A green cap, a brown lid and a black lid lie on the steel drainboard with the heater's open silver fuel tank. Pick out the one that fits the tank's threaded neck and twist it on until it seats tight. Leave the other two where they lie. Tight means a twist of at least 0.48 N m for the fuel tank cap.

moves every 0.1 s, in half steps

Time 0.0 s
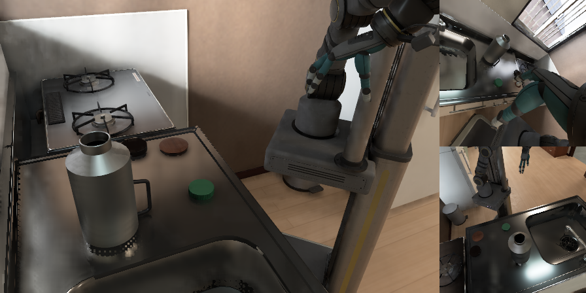C534 R555568403500600500406500535081t513490603i518589604m503590605e577545472

R498498504
R493502501501498498500
R486506498500494496500
R469518495503486488500
R451528491504476482500
R435540488504468478500
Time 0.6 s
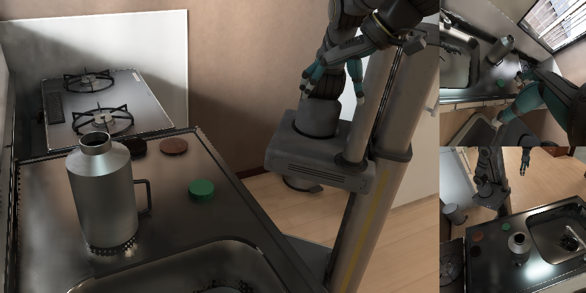C534 R552571402505600502404504528081t513490603i518589604m503590605e575545472

R426544488501464474500
R426548494499464473500
R426548499496464472500
R426550503494462471500
R427550506491462472500
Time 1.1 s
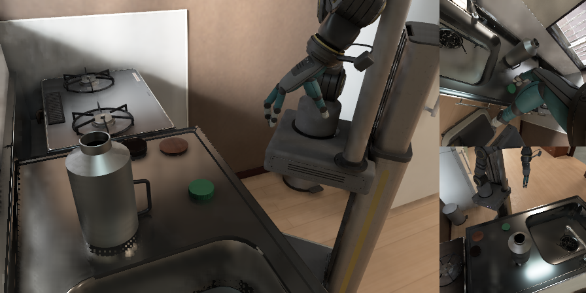C534 R537582400524597506403524502081t513490603i518589604m503590605e568545475

R427552510488464473500
R429554516486464474500
R431554521481466474500
R432554524479466475500
R435554527475466478500
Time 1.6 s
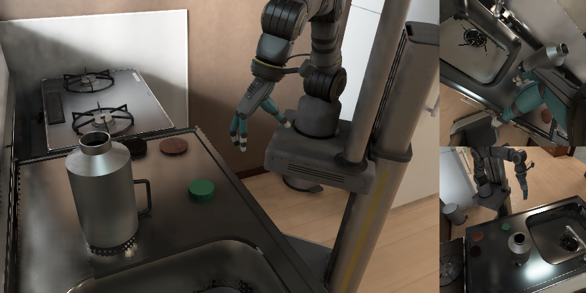C534 R524592403541591506412541476081t513490603i518589604m503590605e561545480

R436556530474466479500
R438556535472468480500
R439558538472470480500
R442558539468472483500
R443560542467474485500
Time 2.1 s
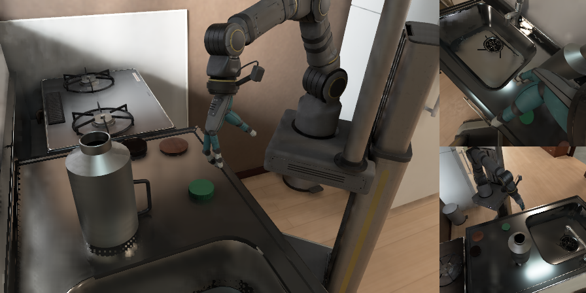C534 R509606410555583500430546445081t513490603i518589604m503590605e553546485

R447558544464476488500
R447560548464478488500
R451564550462478491500
R451568554461480493500
R453572558460482497500
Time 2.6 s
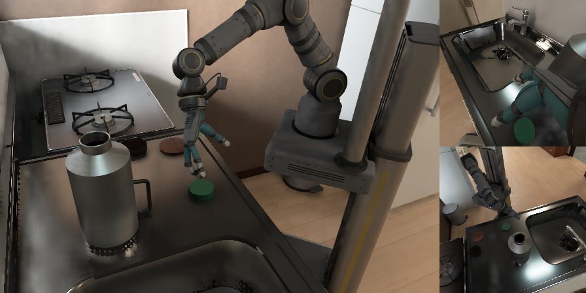C534 R499619419563577488445533423081t513490603i518589604m503590605e541551492

R454576560459486499500
R459582565459490503500
R464590569458492505500
R471590568462496507500
R480588563467498509500
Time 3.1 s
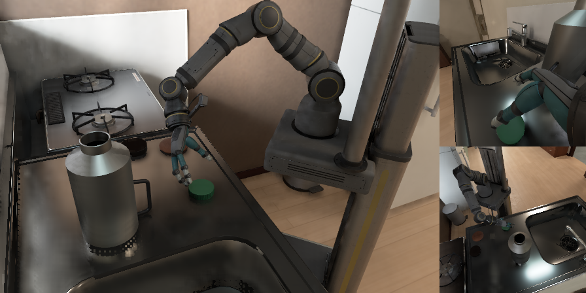C534 R490637432564571470452507413081t513490603i518589604m503590605e528563505

R490572550478502510500
R497554534488504508500
R502530521496504505500
hold
R500502504499502502500
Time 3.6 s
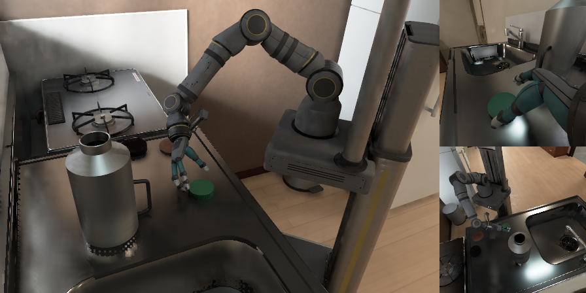C534 R489648439560571462450495414081t513490603i518589604m503590605e524570512

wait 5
R501498503
hold
hold
R502502501
R509514500
R518530499
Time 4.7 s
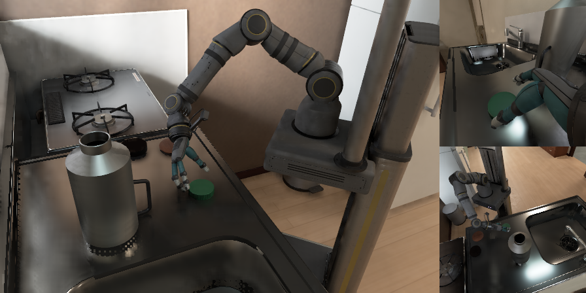C534 R489649439559571461450495414081t513490603i518589604m503590605e524570512

R520536500
R515534500
R506526501
R504520502
hold
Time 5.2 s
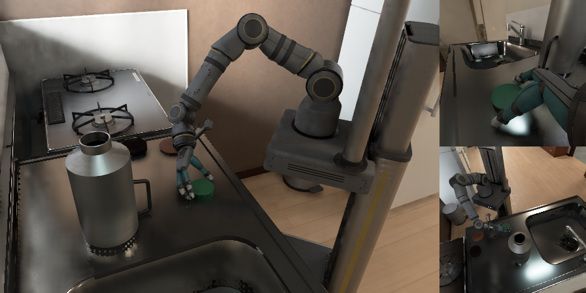C534 R492656438559571461450495414081t513490603i518589604m503590605e522573513

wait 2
R500500500t500502501i500498501m499497500
Rt500508501i500492501m499491500
Rt500511501i500489501m499488500
Rt500512500i500488500m499487500
Rt500508500m499492501
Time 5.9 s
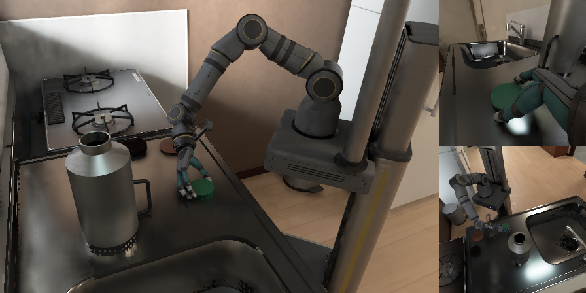C534 R491656438559571461450494414068t513500605i518578605m504582605e522574513

Rt500512501i500494501
Rt501528498i499483500m499492500
Rt503543492i499472498m500486499
Rt504541491i499469497m500485499
Rt504542489i499466495m500483498
hold
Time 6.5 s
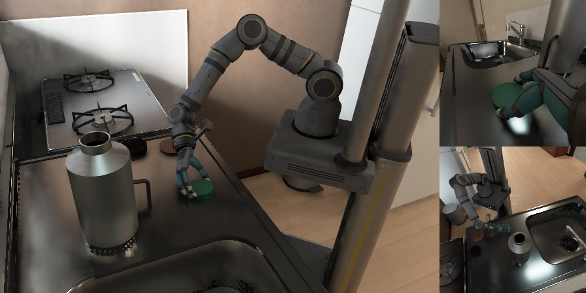C534 R491656438559571461450494414060t513505605i519577605m504578605e522574513

Ri499467495
Rt503538491i499471497m499485499
Rt503535493i499474498m499486499
R501498503t503529495i498478498m499489499
R501486503t502526497i498480499m499490500
R501466503t502524497i499481499
R500430500t502523498i499483500m500492500
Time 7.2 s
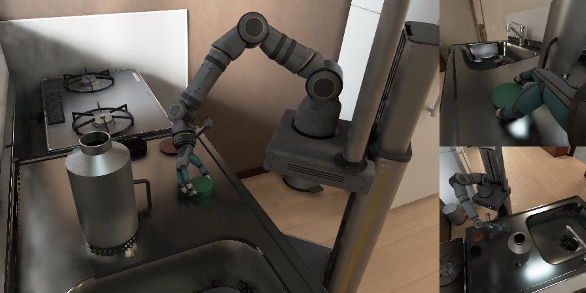C534 R491653438559571461449495414061t513504605i518577605m503577605e523572513

R498398499t502523498i500482500e539438487
R491376496
R484368491t502526497i499480499
R474368484500508500500t502531495i499477498m500490499
R467372480500518500500t502534495i499475498
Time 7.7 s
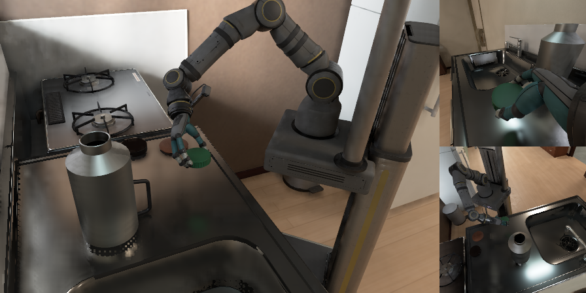C534 R488627436558571460447495415060t513504605i517576605m503577605e532559510

R459378474500530500500
R453382469500540500500i499476498
R444390463502546501500t502533495i499477498
R435398459502548501500
R426408455501548503500
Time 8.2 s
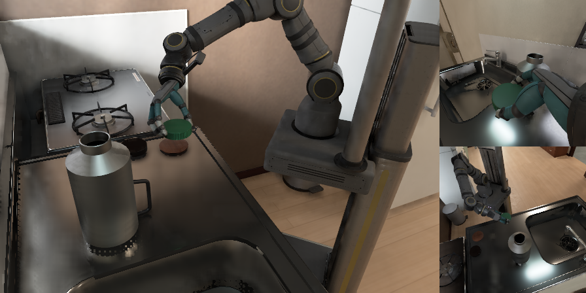C534 R476603428543572446425496434060t513504605i517576605m503577605e542550506

R422416451501548503500
R417428446501548503500
R414440443501548503500
R412456442501546503500
R412468442501542503500
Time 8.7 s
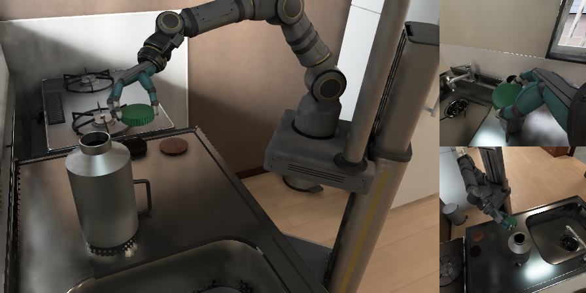C534 R457589415522573436407496464060t513504605i517576605m503577605e540551496

R415484445501536503500
R420496450501528503500
R432510457501518503500
R447522467
R465528480t501533495m501490499
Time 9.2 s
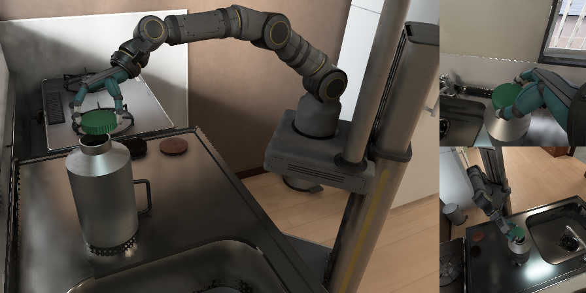C534 R442590405511574434402495479060t513504605i517576605m503577605e532563483

R481526489
R493516497
R497508501
R499502502
hold
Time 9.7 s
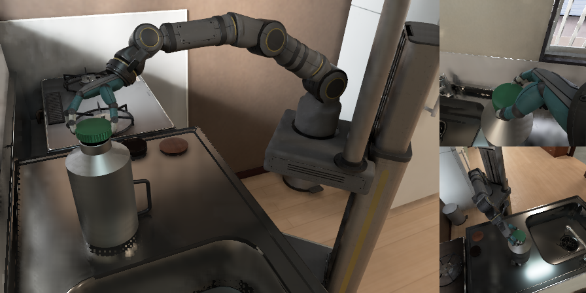C534 R440593404510574434402495479060t512504605i517576605m504577605e529567481

hold
R500504500
R499508497
R499512497
R500512500
R501514503
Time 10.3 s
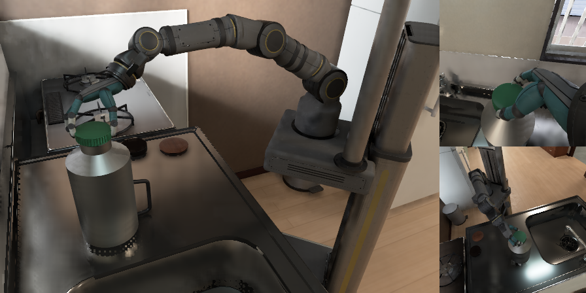C534 R440594403510574434402495479060t512504605i517576605m504577605e529568480

R501514503
R501514503
R501516503
R501514503
R501512503
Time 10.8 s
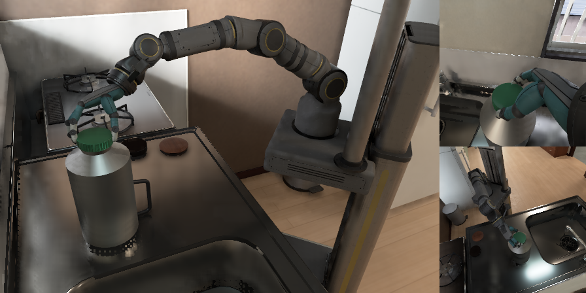C534 R440598403510574434402495479060t512504605i517576605m504577605e529568481

R499508502
R499506502
hold
hold
R499510502
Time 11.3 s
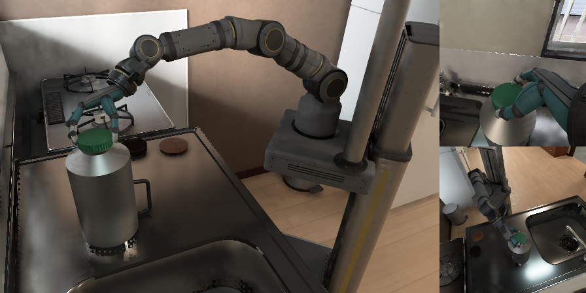C534 R440598403510574433402495479060t513504605i517576605m504576605e529568481

R500514500
R500516500501506498500
R502518501501514498500t499532495m500491499
R503518499503524499500
R504516500503534499500
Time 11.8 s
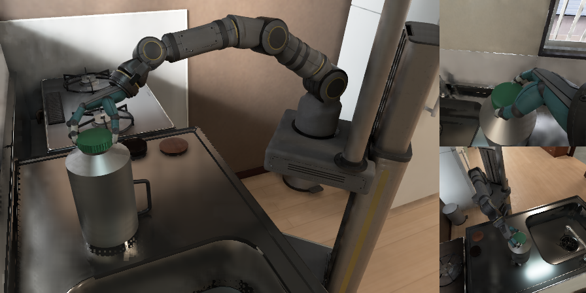C534 R440599404506574433401494485060t515504605i518576605m504576605e531565481

R504516500503538499500t497530496i499478499
R504516500501538498500t496528496i499480499m500492499
R503516499501536498500t496527496i499481499
R503516499501534498500t496526497i499480499m500492500
R503516499501534498500t495525497
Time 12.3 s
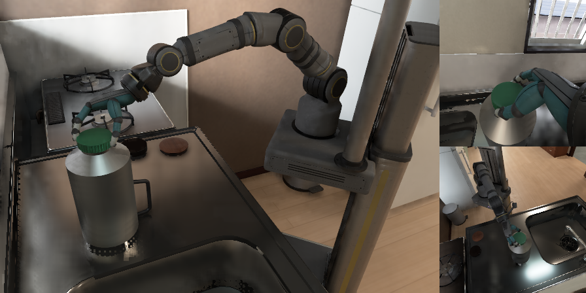C534 R441599404488574433401495512060t515504605i519577605m505577604e540560473

R503516499503534499500i499481499
R503516499503536499500
R503516497503536499500
R503516497501538498500t495524498m499492500
R502516496501540498500
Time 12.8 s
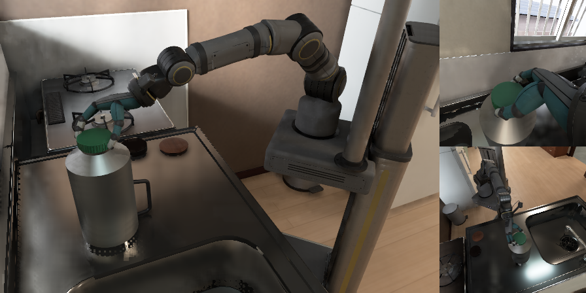C534 R441599404472574439407495537060t515504605i520577605m505577605e547562463

R502516496503544499500t495523498
R502516496503546499500t495524497
R502514496503548499500t495528496i498480499
R502514496501546498500t495529496i497479499m499491499
R502514496501538498500
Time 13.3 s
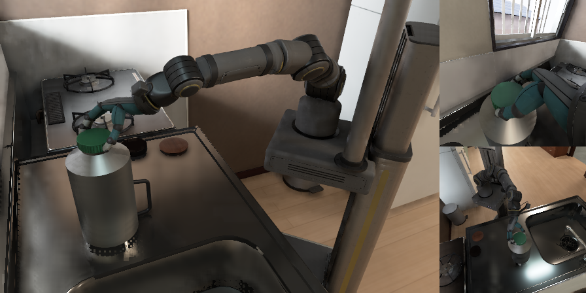C534 R441599403454574451424495565060t514504604i519577605m505577605e549572454

R501516498501528498500t496528497
R501516498503518499500t496527497i498479499
Rt496526497i499480499m500492500
hold
Rt495525497
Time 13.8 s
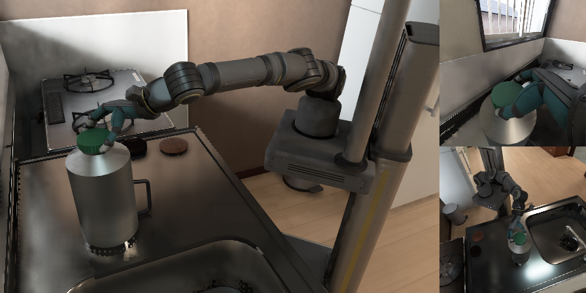C534 R441599403448574458433495574060t515504605i519577605m505577605e546577452

hold
R500512500500500500500t495519499i498485500m499494500
R500506500t498506500i499495500m500498500
R500500500t500499500i500501500m500501500
R500496500t500499500i500501500m500501500
Rt500498500i500501500m500502500
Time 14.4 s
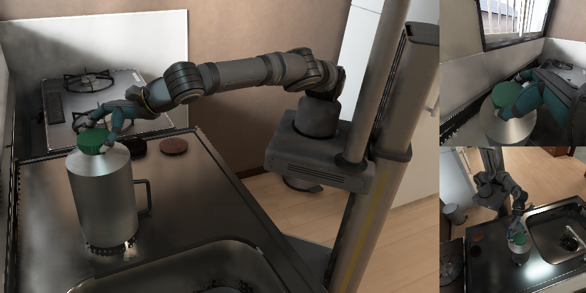C534 R441599403448574458433495574065t515502604i519580605m505579604e547577452

R499494502t500498500i500501500m500502500
R499496502t500493500i500505500m500505500
R499496502500496500500t499489499i499510499m499510500
R498500504500490500500t498489499m499509501
R499498506497478501500i499504499m498505501
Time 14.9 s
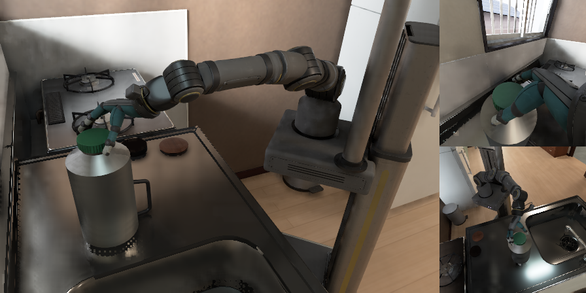C534 R441598403449574456431495572081t514491604i519590604m505589605e547576452

R499500506497468501500i499500500
R499500506497460503500m499500500
R498500508497458503500
R498500508497456503500
R498498508497456501500
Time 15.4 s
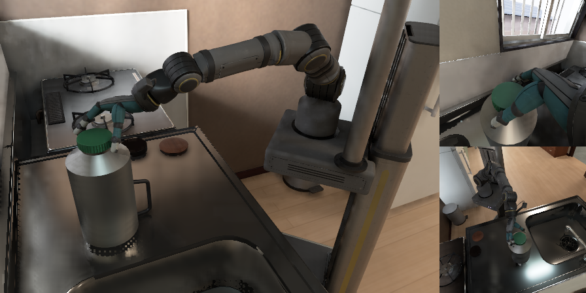C534 R441599403463572442413495548081t513489603i518589604m503590605e551565457

R497500505497458501500
R495498506496460500500
R496498505495462502500
R497496505495464502500
R497498505496464500500
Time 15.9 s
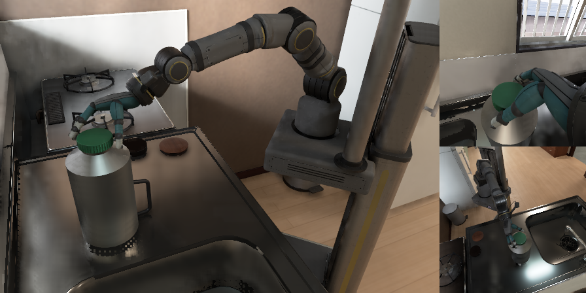C534 R441599403481571432402495522081t513489603i518589604m503590605e544559470

R496498505496464500500
R496498505496464500500
R496498505496462500500
R496498505496460498500
R494498504496458498500
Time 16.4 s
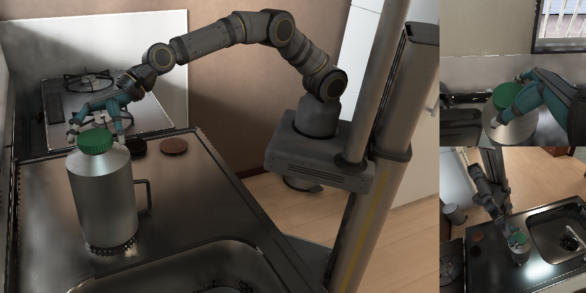C534 R441599403499569428400495497081t513489603i518589604m503590605e534561482

R494498504496456498500
R494498504496458500500
R496498505496466500500
R497500505496476500500
hold
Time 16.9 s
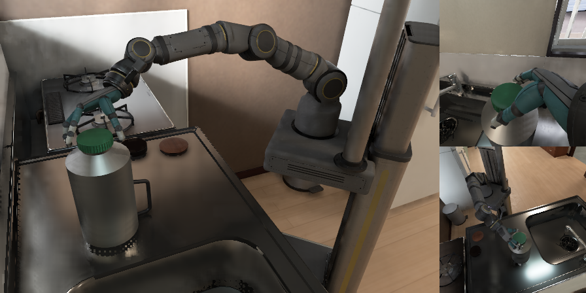C534 R440598404520567429405495469081t513489603i518589604m503590605e525572485

R501500503498494499500
hold
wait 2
R499498502
hold
hold
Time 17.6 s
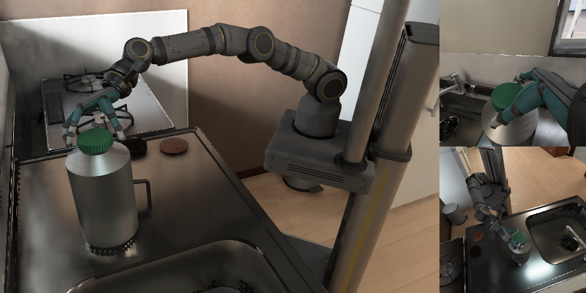C534 R440599404521567429406495468081t513489603i518589604m503590605e524574485

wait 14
Rt499510501i500493501m500495500
R502496501t499515501i500487501m500489500
Rt500515501i500486501m500488500
Rt500505500i500490500m500488500
Ri500501500m500495500
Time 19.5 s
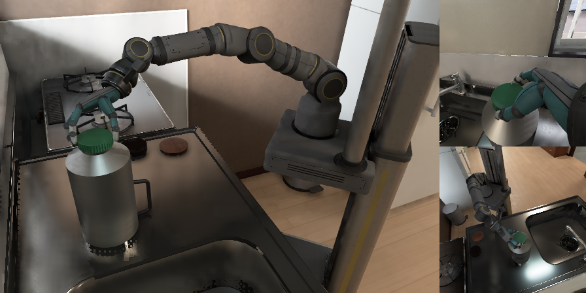C534 R440598404521567429406495468064t513501604i518578605m503577605e524574485

Rt500503500i500499500m500501500
Rt501519500i500491501m500497500
R501498503t502535495i499478499m500490499
Rt504546488i499468496m500483498
hold
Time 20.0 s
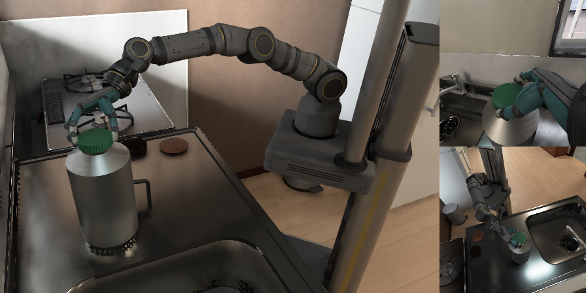C534 R440598404521567429406495467060t513505605i518577605m503577605e524574485

Rt504543488i499470496
Rt503540490i499473497m501486498
Rt502535493i499476498m501488499
Rt501528495i499481499m501491499
Rt501520498i499487500m500494500
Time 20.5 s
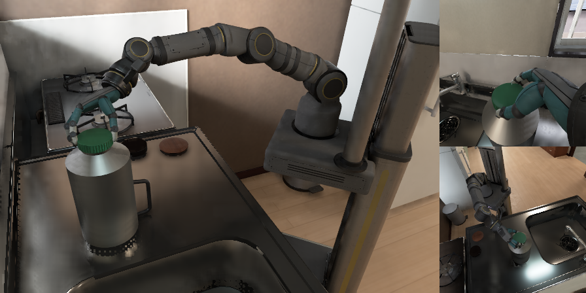C534 R440598404521567429406495467060t513504604i518577605m503577605e524574485

Rt500514499i500491500m500496500
R500502504t500511500i500493500m500497500
R500510504t500509500i500494500m501498500
R501516503500502500500t500513500i499491501m501496500
R501518503500506500500t500520499i499486501m500493500
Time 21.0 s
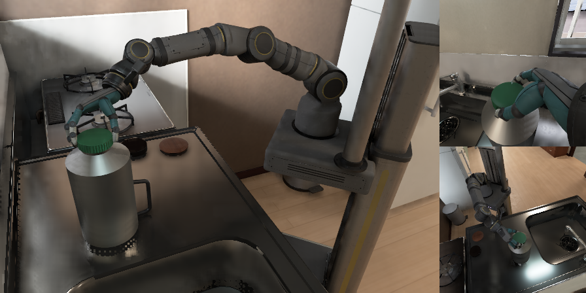C534 R440599404520567428405494468062t515504604i519578605m504578605e524574485

R502516501501514498500t499529496i499480499m500490499
R504514502501526498500t498533495i498476499m499488499
R504514500501536498500t498534494i498476498
R506514501503540499500t497533494i498478498
R506514501503542499500t497531495i499479499m500490500
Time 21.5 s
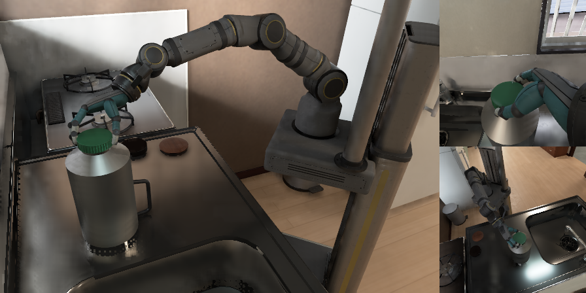C534 R440600404504566425401494489060t516505605i518577605m504577605e529565486

R506514501503540499500t496528496i499481500
R504514500501538498500t495525497i499483500m500491500
R504514500501534498500t495523497i499484500
R503514499501530498500t495522498i499483500m499491500
R503514499503528499500
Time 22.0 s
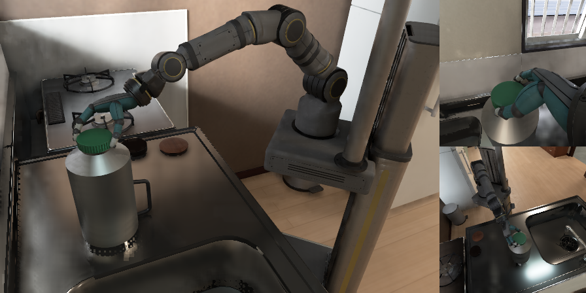C534 R441600404485566426401495515061t516505605i519578605m505578605e539559477

R503514499503528499500t494522498m499492500
R503514499503528499500t494523497
R504514500501530498500t494526497i498481500m499491500
R503514499501530498500t495528496i498480499m499490499
R503516497501532498500
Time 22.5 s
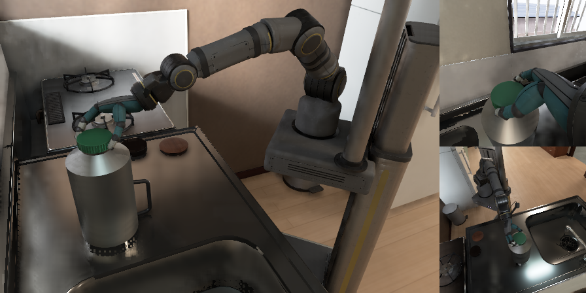C534 R441600404470566431407495535061t515505605i519578605m505578605e548560466

R503516497503534497500
R503516497503536497500t494528496
R503514497503538499500t494527496i499481500
R503514497503542499500t494526497i499482500
R504514495503544499500t494525497m499491500
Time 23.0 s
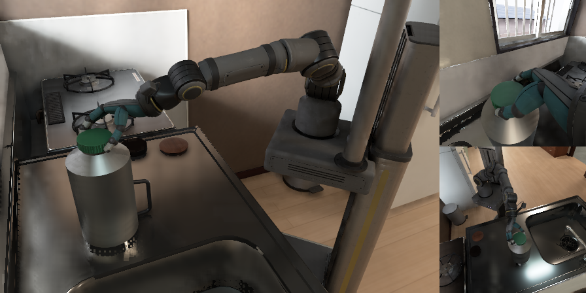C534 R441600404453566442419495559061t515505605i519578605m505578605e555568453

R504514495501546498500
R504514495501544498500
R503514495501540498500t494526496
R502514496503532499500
R501514498503522499500
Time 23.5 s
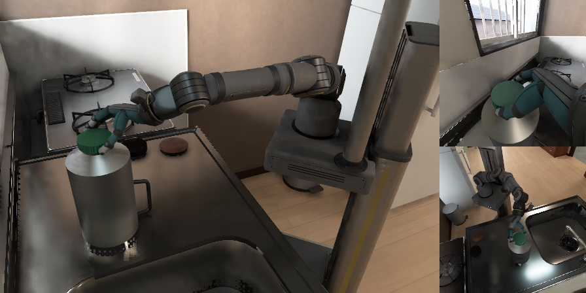C534 R441599403439566457439495579061t515505604i519578605m505578605e552579448

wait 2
R500514500
Rt493524497
hold
R500510500t496513500i499490501m500494500
R500502500t500501500i500499500m500499500
R500496500t500499500i500501500m500501500
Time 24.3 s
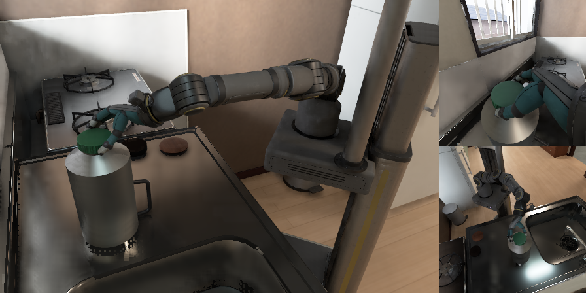C534 R441599403438567460442495581063t515504605i519580605m505579605e550581448

R500494500t500499500i500501500m500502500
Rt500498500i500501500m500502500
Rt500498500i500502500m500502500
R501498503500498500500t499490500i500507500m499508500
R500498504500492500500t499486499i499509499m499508500
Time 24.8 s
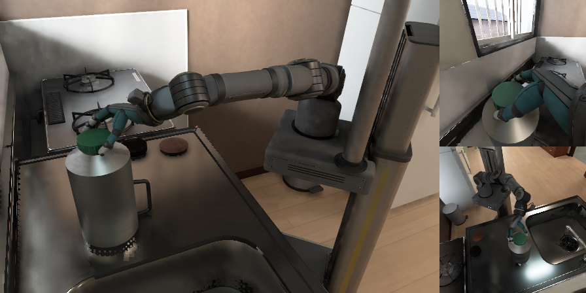C534 R441599403438567459441495581076t514497605i519586605m505585605e549581449

R499498506500482500500
R499498506498470499500t499495499i499502500m499503500
R498498508498460499500
R497498507500454500500
R496498509499452502500
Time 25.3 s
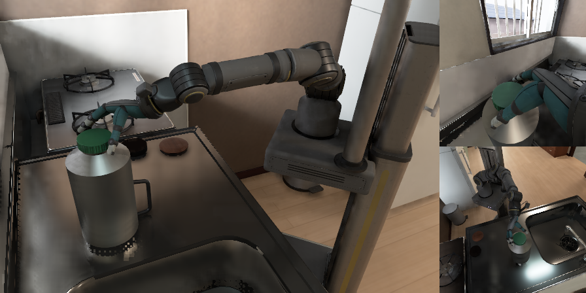C534 R441599403449567447425495566081t513489603i518589604m504590605e555572450

R495500506499452502500
R497500507498454499500
R495498506500456500500
R495496506500458500500
R496496505500460500500
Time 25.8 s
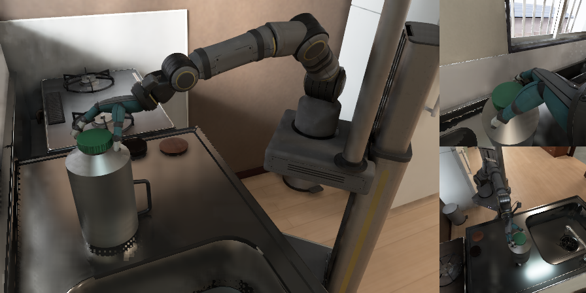C534 R441599403471567432406495535081t513489603i518589604m504590605e550561462

R497496505500462500500
R497496505498464499500
R496498505498462499500
R494496504498460499500
R493498506500458500500
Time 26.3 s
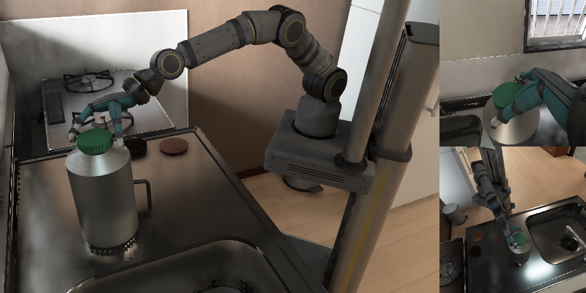C534 R441599403491567426400495507081t513489603i518589604m504590605e539559477

R493496506500456500500
R493498506498452499500
R494498504498452499500
R493500506498456499500
R496500505498466499500
